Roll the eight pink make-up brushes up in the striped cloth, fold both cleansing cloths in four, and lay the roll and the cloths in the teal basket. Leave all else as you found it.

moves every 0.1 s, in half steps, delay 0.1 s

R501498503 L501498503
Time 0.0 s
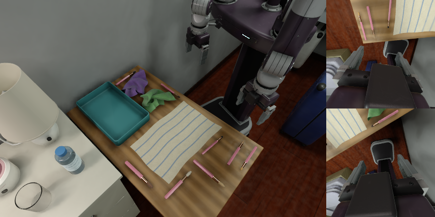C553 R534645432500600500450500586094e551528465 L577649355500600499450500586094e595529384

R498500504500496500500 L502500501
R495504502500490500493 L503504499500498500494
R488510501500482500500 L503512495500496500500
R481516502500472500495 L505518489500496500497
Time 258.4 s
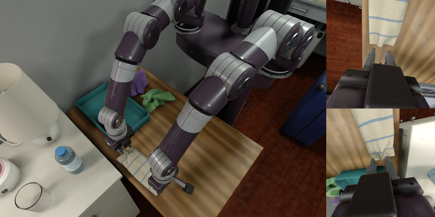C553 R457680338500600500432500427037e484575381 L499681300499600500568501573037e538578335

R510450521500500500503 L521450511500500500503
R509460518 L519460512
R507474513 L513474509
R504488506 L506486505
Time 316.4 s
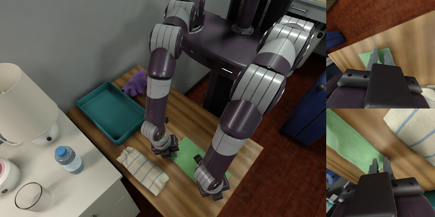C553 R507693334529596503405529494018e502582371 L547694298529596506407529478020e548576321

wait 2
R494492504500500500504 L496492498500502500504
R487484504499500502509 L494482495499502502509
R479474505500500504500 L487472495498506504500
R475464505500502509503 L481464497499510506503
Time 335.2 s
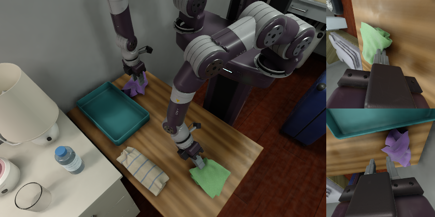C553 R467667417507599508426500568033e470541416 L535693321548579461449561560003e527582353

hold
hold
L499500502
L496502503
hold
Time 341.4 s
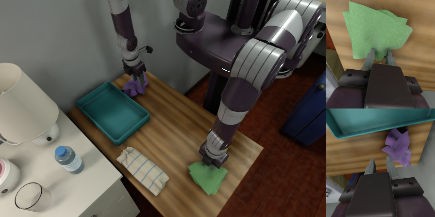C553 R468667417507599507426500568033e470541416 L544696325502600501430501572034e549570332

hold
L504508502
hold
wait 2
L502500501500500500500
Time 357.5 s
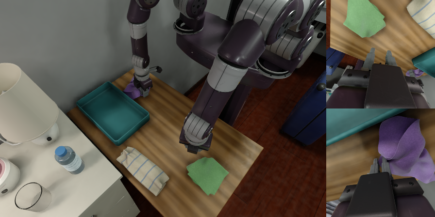C553 R471696421497600502440497580012e484570426 L525665329506598520405500531034e548548341

hold
R504504500501500498497
hold
hold
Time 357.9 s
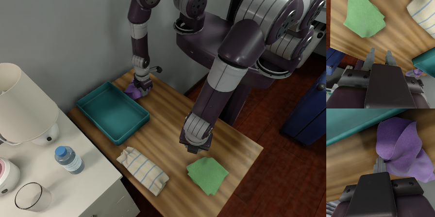C553 R471696421497600502440497580000e484571426 L525665329506598520405500531034e547548341

hold
hold
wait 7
R505504498
R511502492
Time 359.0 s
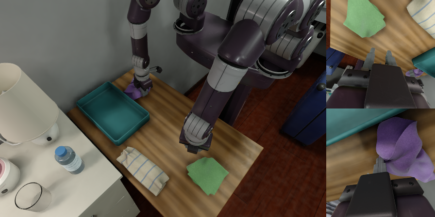C553 R471696421497600502440497580000e485571426 L525665329506598520405500531034e548548341

R514502489
R517502488
R517502488
R517502488
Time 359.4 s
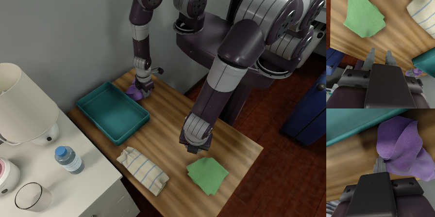C553 R474696418497600502440496580000e487570424 L525665329506598520405500531034e548548341

R515502488
R516502486
R516502486
R517502488
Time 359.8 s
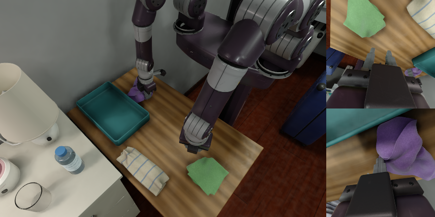C553 R477696415497600502440497580000e489571421 L525665329506598520405500531034e548548341

R517502488
R517502488
R515502488
R515502488
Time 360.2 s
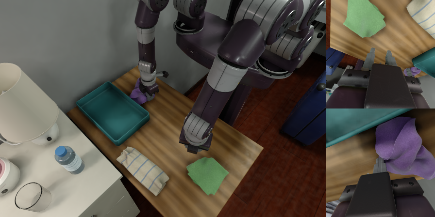C553 R480696412497600502440497580000e492571419 L525665329506598520405500531034e548548341

R512502490
hold
R504502500
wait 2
R504494502498504499506
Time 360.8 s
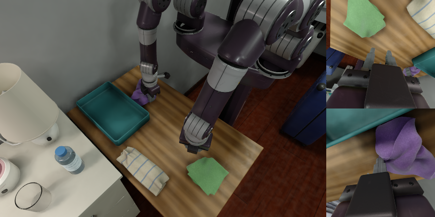C553 R481696411498600502440497580000e492571418 L525665329506598520405500531034e548548341

R505490503496510498512
R504482504496520496500
R504476509497530496510
R502478510498534499500
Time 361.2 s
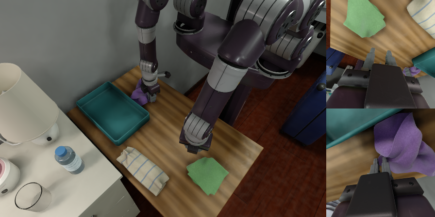C553 R481693411500600500449500586022e489566418 L525665329506598520405500531034e548548341

R502480510498534499510
R503482513500534500500
R501484512500532500504
R503486508500526500500
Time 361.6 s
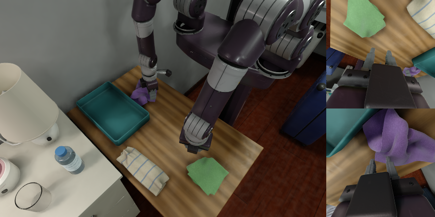C553 R481689414499600499473501596036e488562419 L525665329506598520405500531034e548548341

R502490505500518500500
hold
hold
hold
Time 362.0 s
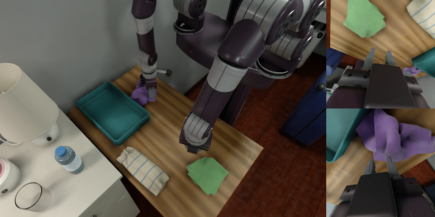C553 R481688414500600499483501599036e488561420 L525665329506598520405500531034e548548341

R504500502500496500500
R504502502500490500500
R503506499500480500500
R503510499503474499497
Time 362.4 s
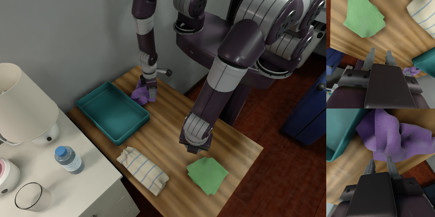C553 R482688415500600499478501598036e488562420 L525665329506598520405500531034e548548341

R503510499502470501500
R504512500500470500500
R504516500500472500500
R504518500500474500500
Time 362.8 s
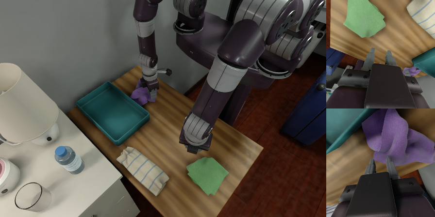C553 R482691414500600500457500590033e489565419 L525665329506598520405500531034e548548341

R503516499500482500500
R503510499500490500500
R502504501
hold
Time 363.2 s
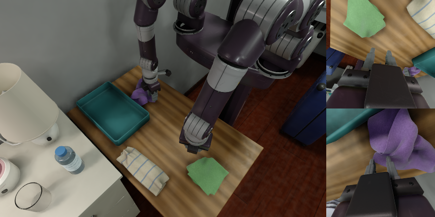C553 R483694414500600501447500585033e490568419 L525665329506598520405500531034e548548341

hold
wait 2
R502500501
R502502501
R502504501
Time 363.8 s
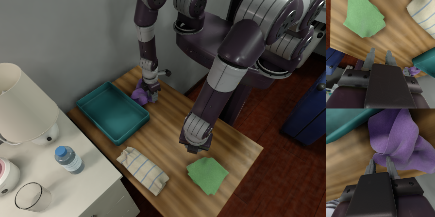C553 R483695414500600501447500585033e490568419 L525665329506598520405500531034e548548341

R502504501
R502504501
hold
R502502501
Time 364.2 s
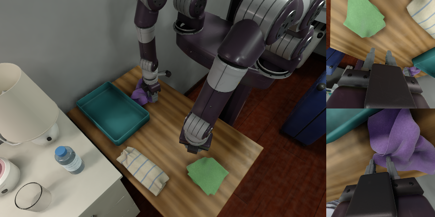C553 R483696414500600501447500585033e490569419 L525665329506598520405500531034e548548341

R502504501
hold
R502502501
hold
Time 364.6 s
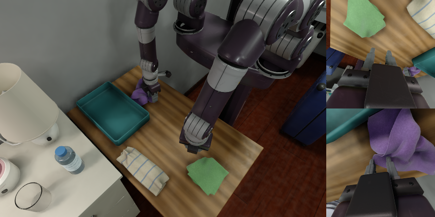C553 R482696414500600501447499585033e490570419 L525665329506598520405500531034e548548341

R502504501
hold
hold
hold
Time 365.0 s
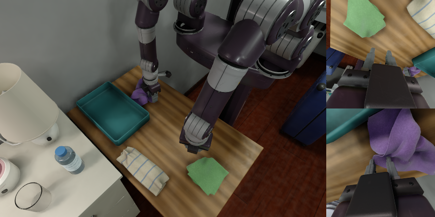C553 R482696414500600501447499585033e490570419 L525665329506598520405500531034e547548341

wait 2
R504502502501506503500
hold
R501504503499496502500
R501504503499492502500
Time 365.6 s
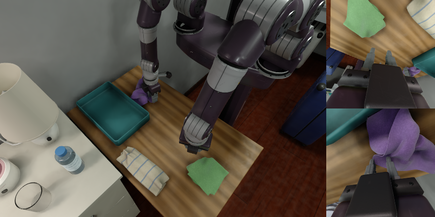C553 R482696414499600501449498586033e492570420 L525665329506598520405500531034e548548341

hold
hold
hold
hold
hold
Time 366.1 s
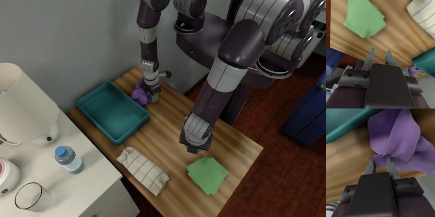C553 R482696414499600501447498585033e492570420 L525665329506598520405500531034e547548341

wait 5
R502502501501500503500
R502504501
hold
hold
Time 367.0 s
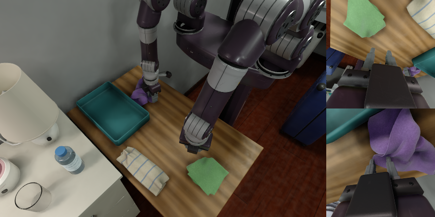C553 R482696414498600502447498585033e492570420 L525665329506598520405500531034e547548341

hold
hold
hold
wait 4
R502504501501500503494
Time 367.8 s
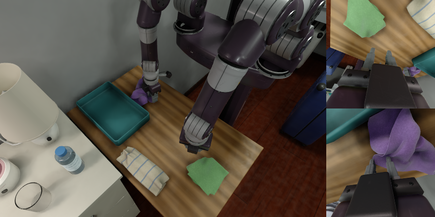C553 R482696414498600501447498585033e492570420 L525665329506598520405500531034e547548341

hold
hold
hold
hold
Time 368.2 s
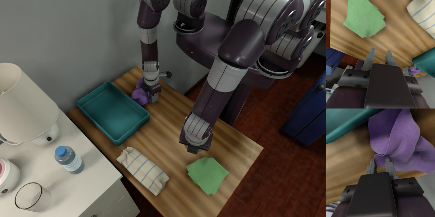C553 R482696414498600502447497585027e492570419 L525665329506598520405500531034e547548341

hold
R501504503499500502497
hold
R503504504500500500495
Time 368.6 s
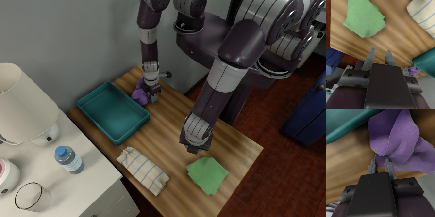C553 R482696413498600501447498585024e492570420 L525665329506598520405500531034e547548341

hold
hold
hold
R503502504502500501496
R503504504
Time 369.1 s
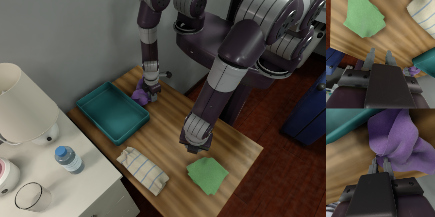C553 R482696414497600502447497585016e492570420 L525665329506598520405500531034e548548341

hold
hold
R501504503500500500496
hold
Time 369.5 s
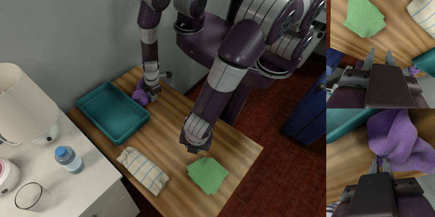C553 R482696414497600502447497585012e492570419 L526665329506598520405500531034e548548341

hold
hold
R502504501500500500495
hold
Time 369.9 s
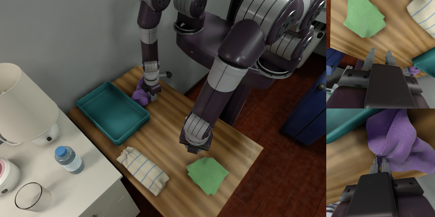C553 R482696414497600502447497585005e492570419 L526665329506598520405500531034e547548341

R503504504500500500497
hold
hold
hold
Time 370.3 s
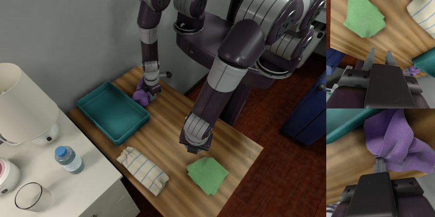C553 R482696414497600502447497585000e492570420 L526665329506598520405500531034e548548341

hold
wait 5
R501492503501500498508
R501480503500498496518
R500462504501498494500
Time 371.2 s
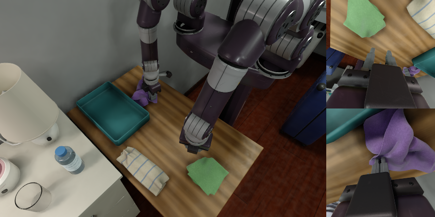C553 R482693414499600502446498584018e491568419 L525665329506598520405500531034e548548341

R498448508502498492507
R493442514504494491500
R489444521505490489506
R484448528507488490500
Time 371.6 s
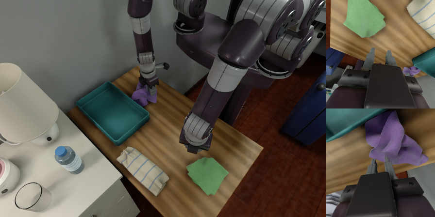C553 R481683417505600504443499582031e482556417 L525665329506598520405500531034e548548341

R480452530509486491504
R480460535510486489500
R480470539511486488500
R481478542512486486500
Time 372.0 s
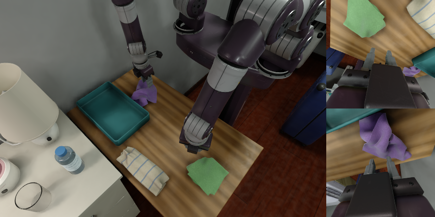C553 R476674424511599511435499576035e469548417 L525665329506598520405500531034e548548341

R483484543512486486500
R485488544512486486500
R488488537510488489500
R491490527508490493500
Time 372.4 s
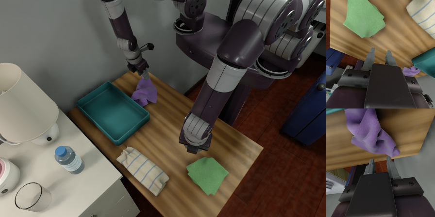C553 R472671432520596520428500569035e462547421 L525665329506598520405500531034e548548341

R496494516
hold
R500498500
hold
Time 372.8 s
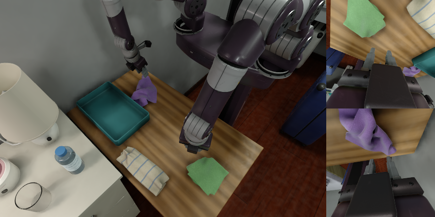C553 R471671434521595522426500568035e462547422 L525665329506598520405500531034e548548341

R502498501500500500500
hold
hold
R501500503498494499500
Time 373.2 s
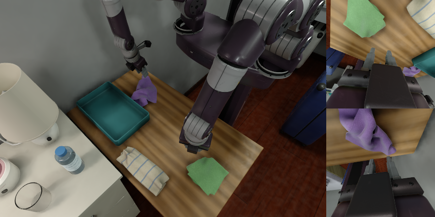C553 R471670434521595522426500568035e462546422 L525665329506598520405500531034e548548341

R502500505496486498503
R502500510494478499500
R500502513492470498503
R499504515490466497500
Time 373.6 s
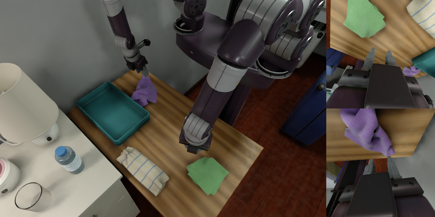C553 R471671436518596521415505552040e461547423 L525665329506598520405500531034e548548341

R498504517490466497500
R499502515490466497500
R499502515490466497500
R499502515490466497500
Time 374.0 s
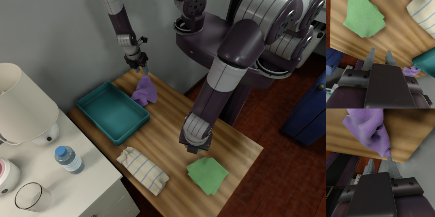C553 R470672439516597519405509531040e460547428 L525665329506598520405500531034e548548341

R499502515490466497503
R497502514490466497500
R499504515491466500500
R499504515491466500500
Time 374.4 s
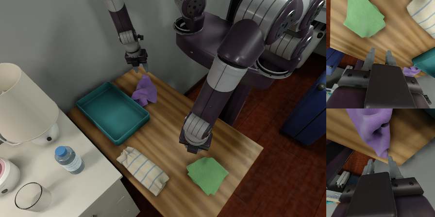C553 R469673442513598515401513505043e459547433 L525665329506598520405500531034e548548341

R502504514492464498500
R502506514492464498500
R500510513491466500503
R500512513490466502500
